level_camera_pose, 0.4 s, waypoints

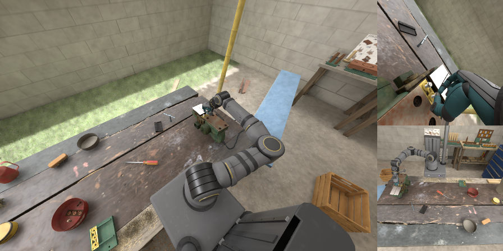R 125 612 592, 15 99 4, -63 6 77, 2, tips 15 28 90, 15 47 92, 6 37 56. Base. Head -38 52. Camera 1559, 0 78 62, 100 0 0
R531653398515599504437506577002t500500500i500500500m500500500 B500500500 E500500

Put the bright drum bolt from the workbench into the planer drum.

R531653398515599504437506577000t500504498i501498498m500499501 E504500
